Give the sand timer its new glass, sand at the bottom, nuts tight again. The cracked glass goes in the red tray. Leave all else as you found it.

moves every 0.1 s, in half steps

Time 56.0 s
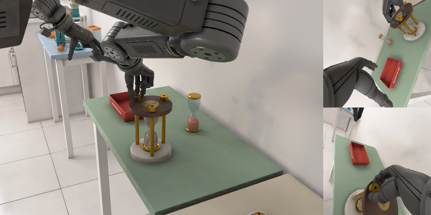C525 R485585460500600500539500592023t513520605i520556606m505556606r491534555l482533550e523522382 L440572507497595531401500490081t513511603i520411604m505411605r492466556l482468550e349510512

R499500496500498500500t501514496i499493498m500493497r500500497l500500498
R499498496500490500500t501517495i499491497m500491496l501500498
R500498497500460500500
R500496497500426500500i498491497r500500498l501501498e520448484
R503496497500402500500r500500498
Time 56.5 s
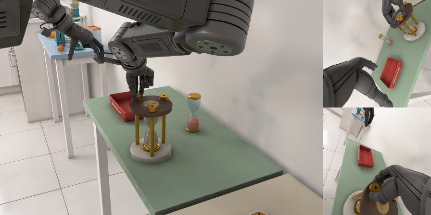C525 R485586460500600499515501599020t513522604i520555605m505555605r492534552l482534547e525519380 L440572507497595531401500490081t513511603i520411604m505411605r492466556l482468550e349510512

R503496497500394500500r500500498l500500498
R503496497501404501500e515400533
R500498497501416501500r500500498l500500498
R499498496501430501500e497398566
R499496496500438500500e487410573 Le501500501
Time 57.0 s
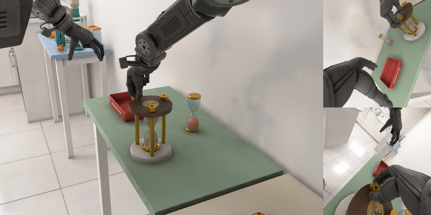C525 R485586460500600500453500588020t513523604i520555605m505555605r492534549l482534544e527500387 L440572508497595531401500490081t513511603i520411604m505411605r492466556l482468550e349510512

R500496497500446500500r500501498l500501498e492456541
R500496497501450499500
R499498496500436500500
R497496494500414500500e497580489
R499496496500388503500
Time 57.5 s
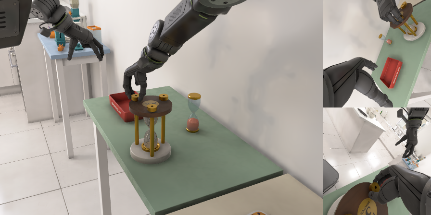C525 R485585460502600499418502558020t514523604i520556605m505555605r492535547l482535543e526501390 L440572507497595531401500490081t513511603i520411604m505411605r492466556l482468550e349510513

R500496497500372503500t498515496r500501499e475560552
R499498499500368503500
R500498497500372503500e460518591
R500498497500404503500
R502498496499444501500
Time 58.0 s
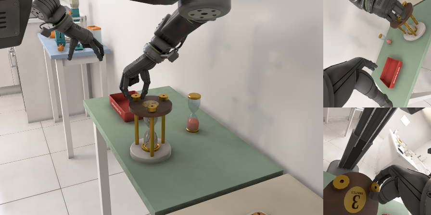C525 R485586460499600500402500479020t513523604i520556605m505555605r492536547l482535543e520509402 L440572508497595531401500490081t513511603i520411604m505411605r492466556l482468550e349510513

hold
R502498496499492499500 L502498496
hold
hold
Rt499510497i500494498m500494498
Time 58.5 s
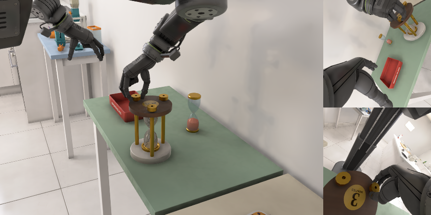C525 R485586460500600500404500473020t513523604i520556605m505555605r492536547l482535543e519509405 L440572508497595531401500490081t513511603i520411604m505411605r492466556l482468550e349510513

R499498496501508499500t500502500i500498500m500499500
R499498496501534499500t500499500i500501500m500501500
R499496496500568500500t500499500i499502500m500501500e524490455
R499496496500598500500t500499500i499502500m500502500
R500496494500616500500t500498500i500503500m500502500e533470430
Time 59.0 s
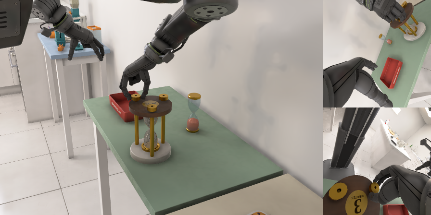C525 R485585460501600499401501511025t513520604i520558605m506558606r492536547l482535543e522508399 L440572508497595531401500490081t513511603i520411604m505411605r492466556l482468550e349510513

R499498493501624501500t500495500i500505500m500506500r500500501l500500501
R499498496503622500500r500498505l500498504
R497498497503602503500r500499504l500499503
R497498500503580503500l501498503e495424524
R497498500503560503500r500500502l501499504e492440527
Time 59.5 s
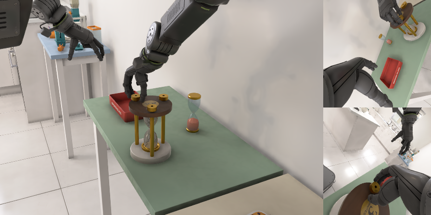C525 R485586460501600500435501576035t513516604i520563605m506563606r492534551l482533547e526496392 L440572507497595531401500490081t513511603i520411604m505411605r492466556l482468550e349510513

R497498497500552503500
R496498496500548503500r500500502
R499498496501558501500r500500502
R504498496501570499500
R504496499501592499500r500500502e494608439
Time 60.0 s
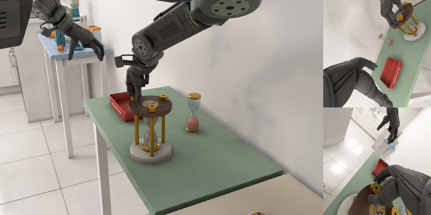C525 R484585460499600499470501595035t513516604i520563605m506563606r492534554l482532550e527504384 L440572507497595531401500490081t513511603i520411604m505411605r492466556l482468550e349510513

R503496500501608499500
R501498501503614497500
R499498501504606499500e476568518
R497500500504574499500
R499500499501540499500
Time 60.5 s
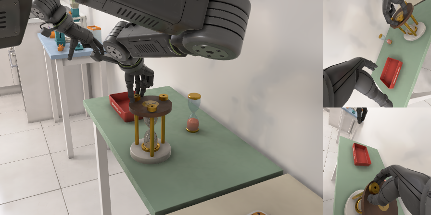C525 R485585460499600500537500593035t513516604i520563605m506563606r492534555l482532550e524521381 L440572508497595531401500490081t513511603i520411604m505411605r492466556l482468550e349510513

R499500499
hold
hold
hold
Rt500506500i500494500m500494500
Rt500511500i500489500
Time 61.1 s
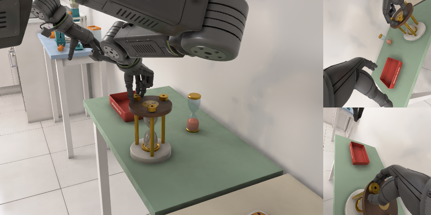C525 R485585460500600500540500592029t513519605i520560606m506560606r492534555l482532550e523522383 L440572507497595531401500490081t513511603i520411604m505411605r492466556l482468550e349510513

R499500496500498500500t500505500i500495500m500494500
Rt500499500i500495500m500494500
R500500497500496500500t500504499i500497499m500498499
Rt501511497i499494498m499496498r500500498l500501499
R499500496500496500500t501517495i499491497m499493496l500500498
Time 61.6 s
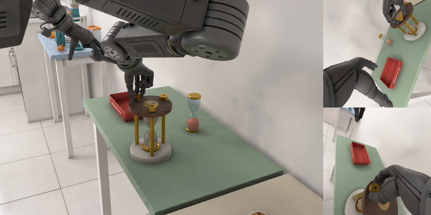C525 R485585460500600499538501592021t513522604i520555605m505556605r492534554l482533549e523521382 L440572508497595531401500490081t513511603i520411604m505411605r492466556l482468550e349510513

R499498496501490499500t501512497i499494498m500495498r500500498l501500498
R500498497500462500500r500500498l501500498
R501496499500430500500r500500498l501500498e519450485
R503496497500404500500r500500498l500500498
R503496497501396501500t500512497i499493498r500500498l500500498
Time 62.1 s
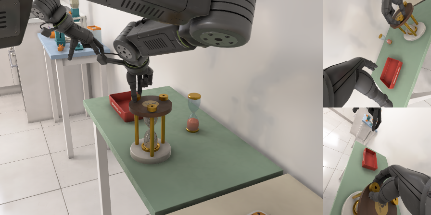C525 R485585460501600499500501600021t513522604i520556605m505556605r492534551l483533546e526515380 L440572507497595531401500490081t513511603i520411604m505411605r492466556l482468550e349510513

R503498497501404501500t500514496i499492498m500494498r499500498l500500498e515404530
R501498499501418501500t500515496i499490498m499493498r499500498
R500498497501432501500r500500498l500501499e497404564
R500498497500440500500r500501498e487410570 Le503502500
R500498497500448500500m500493497l500501499e486438558 Le503502500
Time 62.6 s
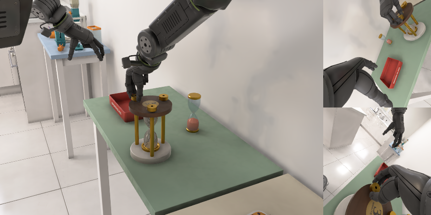C525 R485585460500600500447500585020t512523604i520555606m505556605r492535548l482534544e527497389 L440572508497595531401500490081t513511603i520411604m505411605r492466556l482468550e349510513

R500498497501450499500
R497498497500440500500
R496496496500422500500
R499496496500398503500e491586503
R500498497500380503500
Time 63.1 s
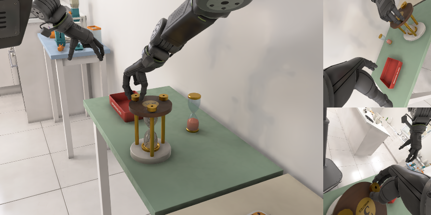C525 R485585460501600499412501547020t511523604i521555606m505556605r492535548l482534543e526503390 L440572507497595531401500490081t513511603i520411604m505411605r492466556l482468550e349510513

R499498499500374503500
R499500499500380503500e464524581
R499496499500412503500
R500494497501450501500
hold
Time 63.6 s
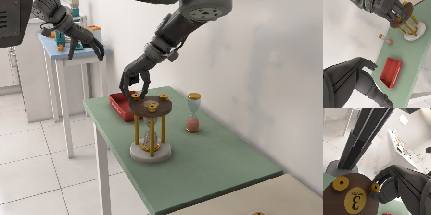C525 R485585460499600500401499484020t511523604i521555606m505556605r492535548l482534543e521509402 L440572508497595531401500490081t513511603i520411604m505411605r492466556l482468550e349510513

Rt503513496m500494498r500501499l500501500
R500496497t503509498i498493498m500496499
hold
hold
Rt502510497
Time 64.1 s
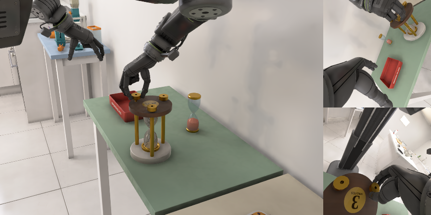C525 R485585460500600500401500483021t513522604i520555606m505556605r492536547l482535543e521508402 L440572508497595531401500490081t513511603i520411604m505411605r492466556l482468550e349510512

R500496494500504500500t501511497
R500488489500512500500
R502480479500524500500e518480469
R502480465500536500500
R504482452500546500500
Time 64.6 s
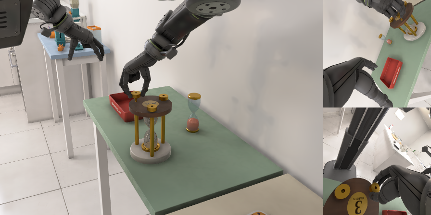C525 R485582457500600500400500497020t512523604i520555606m505556605r492536547l482535543e523506398 L440572508497595531401500490081t513511603i520411604m505411605r492466556l482468550e349510512

R504486444500550500500t502512497i499492498m501495499
R504486441500552500500t502514496i499491497
R503488439500550500500t502516495i499490497m500494498e522474413
R503488439500550500500t502517495m500493498e516472418
R501488441500550500500e512472420
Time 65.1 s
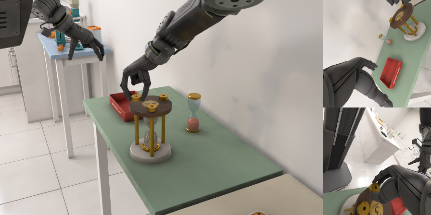C525 R486580445501600500406501533020t512523604i520555606m506556606r492536547l482535543e528501380 L440572507497595531401500490081t513511603i520411604m505411605r492466556l482468550e349510512

R501486443499550501500m500493497e508474424
R500486445499550501500e503482422
R500486448500550503500e498496419
R498490452501550501500e495504414
R501494458500552500500e492508422
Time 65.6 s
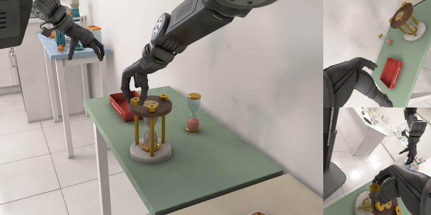C525 R487577435500600500424500564020t512523604i521555606m506556605r492536547l482535543e529497363 L440572507497595531401500490081t513511603i520411604m505411605r492466556l482468550e349510513

R502500465500552500500
R504512472500552500500
R508528479500550500500
R510550485500550500500t504517495i498490496
R514574489500550500500
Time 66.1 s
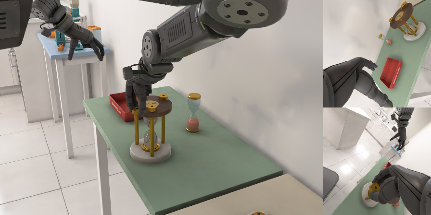C525 R488583430500600500452500588020t513523604i520554605m506556605r492536547l482535543e527501351 L440572507497595531401500490081t513511603i520411604m505411605r492466556l482468550e349510513

R517596492500552500500
R516612493500552500500
R516624493501552499500
R511630495501552499500
R509630495501552499500
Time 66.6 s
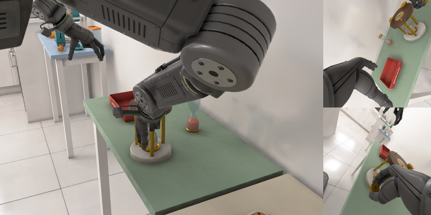C525 R492607429499600499486501599020t513523604i520555605m506555605r492536547l482535543e522520349 L441572507497595531401500490081t513511603i520411604m505411605r492466556l482468550e349510513

R504626496501550499500
R503612497501544499500i498490497m500494498
R500582497501530499500
R500552497
hold
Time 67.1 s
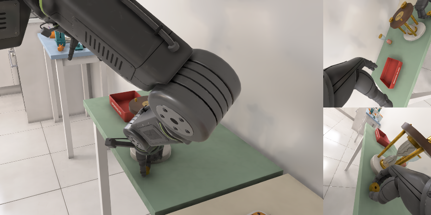C525 R492625428499600500509500600020t513523604i520555605m506556605r492536547l482535543e513537348 L440572507497595531401500490081t513511603i520411604m505411605r492466556l482468550e349510513

Rt501515495i498491497m500495498
Rt501512497i498492498m500497499
hold
hold
Rt501507499i499495499m500498500
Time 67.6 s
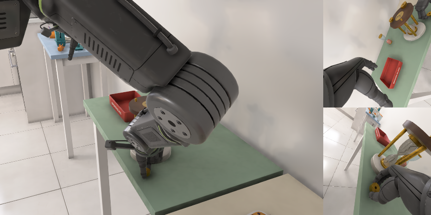C525 R492626428500600500510500600021t513522604i519555605m506556605r492536547l482535543e512538348 L440572507497595531401500490081t513511603i520411604m505411605r492466556l482468550e349510513

Rt500501500i500499500m500499500
Rt500499500i500501500m500501500
R499496499500502500500t500499500i500501500m500501500
R499478499t500499500i500502500m500502500e508486500
R499454499500504500500t500498500i500503500m500503500e514474495
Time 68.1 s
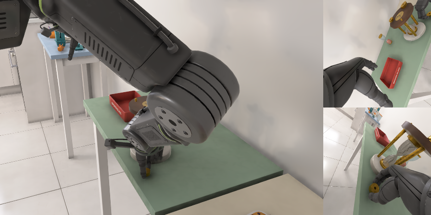C525 R492624428500600500511500599025t513520605i520558606m506558606r492536547l482535543e513538348 L440572507497595531401500490081t513511603i520411604m505411605r492466556l482468550e349510513

R503420497500508500500t500493500i500507500m500507500r500500501l500500501e520458484
R506396494500514500500t500490500i500510500m500510500r500499503l501498503e522448474
R509376492500518500500r500497504l500498504
R514368489500522500500r500499505l500499502
R516364490500526500500l500500501
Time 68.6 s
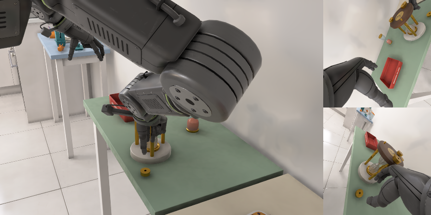C525 R494602427500600500522500598045t513510605i520568606m506569606r492534552l482533546e517527343 L440572507497595531401500490081t513511603i520411604m505411605r492466556l482468550e349510513

R518366496500530500500m499500500r500501503l500500501
R515380513500532500500r500500502
R510402534500534500500l500500501
R505432564500534500500r500500501l501500501e519516570
R499458586500534500500r500500501l501500501
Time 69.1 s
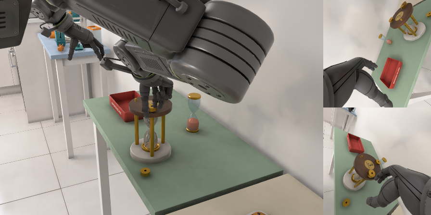C525 R497581434500600500544500590046t513510605i520568606m505569606r492534555l482533548e520522343 L440572507497595531401500490081t513511603i520411604m505411605r492466556l482468550e349510513

R498486585500526500500l500500501
R497502566500518500500l500500502
R498506538
hold
R497500503
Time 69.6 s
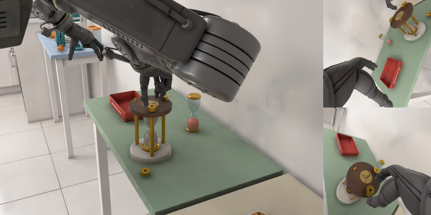C525 R497581445500600500553500585046t513510605i520568606m505569606r492534555l482533550e521528358 L440572507497595531401500490081t513511603i520411604m505411605r492466556l482468550e349510513

hold
hold
hold
hold
hold
hold
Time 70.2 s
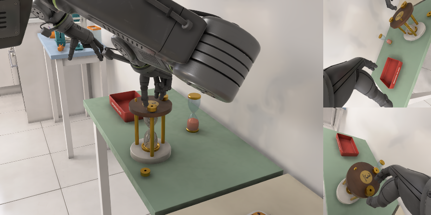C525 R497581445500600500553500585046t513510605i520568606m505569606r492534555l482533550e521528358 L440572507497595531401500490081t513511603i520411604m505411605r492466556l482468550e349510513

R499508496t500506500i500495500m500494500
R497518497t500511500i500489500m500488500
R497524497t500512500i500488500m500487500
R497524497t500511500i500494500m500494500
R497520497t500504500i500494500m500494500
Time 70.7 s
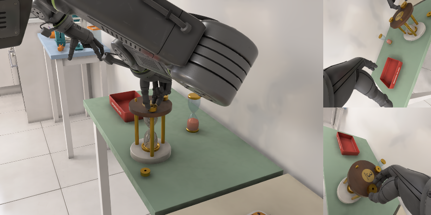C525 R497584445500600500553500585022t513522605i520556606m505556606r492534555l482533550e520530358 L440572507497595531401500490081t513511603i520411604m505411605r492466556l482468550e349510513

R499516499t500500499i500498499m500498499
Rt501508497i500494498m500495497r500500499l500500499
Rt501511497m500495498r500500497l500500498
Rt501513497
Rt501513497i499495499m500495499r500500498l501500498
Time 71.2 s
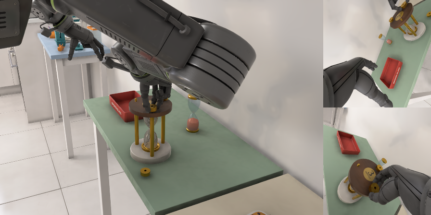C525 R497586445500600500553500585020t513522604i520555605m505554605r492534553l482533548e519531358 L440572507497595531401500490081t513511603i520411604m505411605r492466556l482468550e349510513

Rt501514496r500500498l501500498
R499502499500498500500t501515496i499493498m500494498r500500498
R499502499500496500500
Rt501517495i498492498m500493497r500501498l500500498
R499500499500496500500
R499500499500492500500t501519494i498491498m500492497r500501498
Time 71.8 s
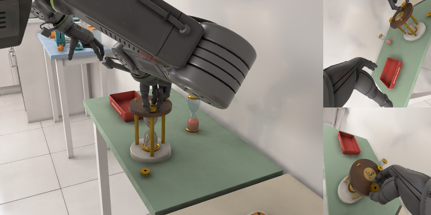C525 R497586445500600500551500586019t513522604i520554605m505554605r492535550l482533545e520530358 L440572507497595531401500490081t513511603i520411604m505411605r492466556l482468550e349510513

R500500497500462500500t502521493i499490497l500501499
R501500499500428500500
R501500499499400499500m500491497r499501498l500501499
R503500500500390500500e528428498
R503500500500388500500
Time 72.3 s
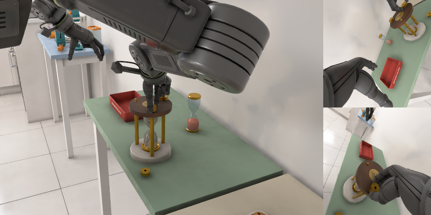C525 R497586445500600499506501600019t513523604i520554605m505554605r491536548l482534544e523522355 L440572507497595531401500490081t513511603i520411604m505411605r492466556l482468550e349510513

R503498500501392501500
R501498499501394501500
R501498499501394501500
R501500499501388501500
R500498500501380501500
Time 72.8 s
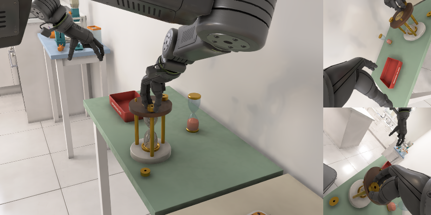C525 R497586445501600499435502576019t514523604i521555605m505554605r491536547l482534543e527512363 L440572507497595531401500490081t513511603i520411604m505411605r492466556l482468550e349510513

R501500499501372501500t500519494i498488497l500501499
R501500499500366503500
R501500499500370503500e489512604
R501502499500382503500e489492604
R503502497500418503500
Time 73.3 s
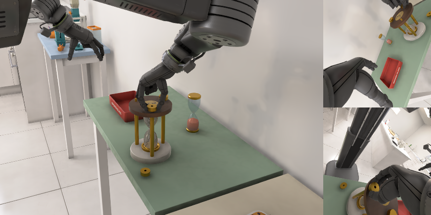C525 R497586445500600500400500497019t514524604i521556606m505555605r491536547l482535543e526515380 L440572507497595531401500490081t513511603i520411604m505411605r492466556l482468550e349510513

R503500497500454500500
hold
Rt499518494i498487496m500490496
hold
R503502497
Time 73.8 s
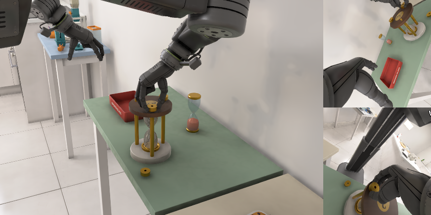C525 R497586445500600500403500477019t513524604i521555606m505555605r491536547l482535543e525514386 L440572507497595531401500490081t513511603i520411604m505411605r492466556l482468550e349510513

Rt500509497i498494498m500494498
R502502496500502500500t501500500i499500500m500499500e501492504
R500500494500520500500t501499500i500501500m500501500e506488489
R500500494500554500500t501499500i500502500m500501500
R500498494500590500500t501498500i500502500m500502500
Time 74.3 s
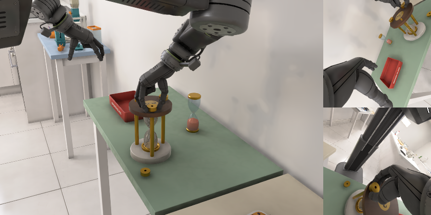C525 R497586445500600500401500487023t513522604i521558606m505557606r491536547l482535543e526512384 L440572508497595531401500490081t513511603i520411604m505411605r492466556l482468550e349510513

R499496496501616499500t500497500i500503500m500502500e514488410
R496496496501628499500t500494500i500507499m500506499r500499503l500499503
R497496497501634499500t499495500i499505499m500506499e509468417
R497498497501630501500i499502500r500498504l501498505
R497496500503620503500m500501500r500499504l500500503
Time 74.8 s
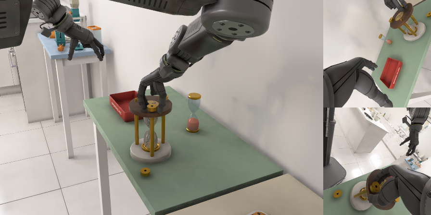C525 R497586444502600498426503568035t513516604i520564605m505564605r491534550l482534546e528508367 L440572507497595531401500490081t513511603i520411604m505411605r492466556l482468550e349510513

R496496501504610504500m500499500r500499504l500500501
R494496500504606502500r500500503l500500501
R496498498503612500500
R500496500504624499500r500500501
R501496501504630499500r500500501l501500501
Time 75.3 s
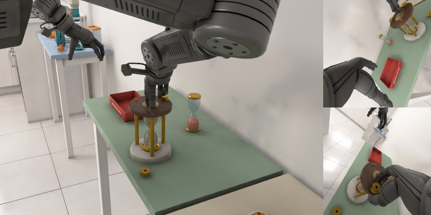C525 R496586444500600497496503600035t513516604i520563606m505563605r491534555l481534548e526515358 L440572507497595531401500490081t513511603i520411604m505411605r492466556l482468550e349510513

R501496501506626497500e477574522
R501498501506602497500
R499498501503562497500l500499501
hold
hold
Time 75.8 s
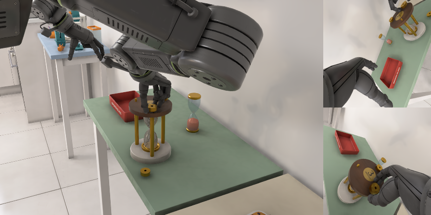C525 R496586445500600500556500583035t513516604i520563606m505563605r491534555l482533550e522526361 L440572508497595531401500490081t513511603i520411604m505411605r492466556l482468550e349510513

hold
R499500496500502500500
R500500497
hold
Rt500502500i500496499m500498500
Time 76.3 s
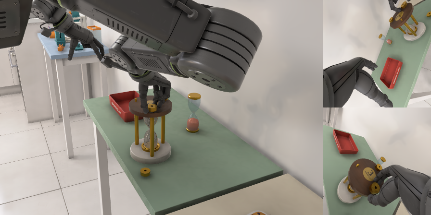C525 R496586445500600500557500582035t513516604i520563606m505563605r491534555l482533550e522526362 L440572507497595531401500490081t513511603i520411604m505411605r492466556l482468550e349510513

R500500497500498500500t500508500i500491499m500492500
R500500497t500501500i500499500m500499500
R500500497500496500500t500506499i500498500m500498499r500500499l501500499
Rt500502500i500497500m500496500r501500500l501500500
Rm500496500r500500501
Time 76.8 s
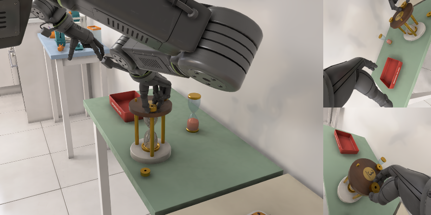C525 R496586444500600500556500583023t513521604i520557605m505557605r492534555l482533550e522526361 L440572507497595531401500490081t513511603i520411604m505411605r492466556l482468550e349510513

R499498499500498500500t500497501i500501501m500496501e504492504
R499498499500496500500t500501500i500499500m500499500
R499498499500490500500t500508499i499496499m500497499r500500498l500500499
R500498497500464500500t501512497i499494498m500496498l500500498
R501498499500434500500t500506499i500497499m500498499r500500497
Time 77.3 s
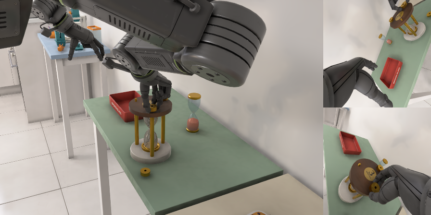C525 R497586445500600500546501589021t513522604i520556605m505555605r492534554l482533548e523524361 L440572507497595531401500490081t513511603i520411604m505411605r492466556l482468550e349510513

R501498499500408500500t500507498i500496499m500497499l501500498
R501496499500396500500t500508498i499495499m500496499r500500498l501500498e522430488
R501496499501396501500t500510497i499494498m500495498r500500498
R503498497501404501500t500511497i499493498m500494498r500500498l500500498
R501498499501412501500t500512497i499492498r500500498l500500498
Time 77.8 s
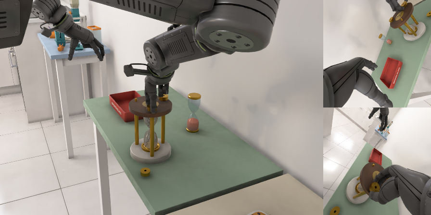C525 R497586444500600499478501597020t513523604i520557605m505555605r492533551l483533546e527511359 L441572508497595531401500490081t513511603i520411604m505411605r492466556l482468550e349510513

R500496497503418500500t500513496m500493497r500500498
R500496497501418499500r500500498l500501498
R500496497501416499500r500501498
R499496499500406500500
R497496497500396503500
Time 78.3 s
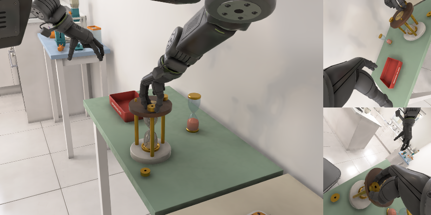C525 R497586444501600499426502567020t514524604i520557605m505556605r492534548l482534543e529503368 L440572507497595531401500490081t513511603i520411604m505411605r492466556l482468550e349510513

R497498497500384503500
R500498497500376503500t499512497i499491498r500501499l500501499e489528582
R500498497501378501500
R500498497501390501500
R500498497500426500500
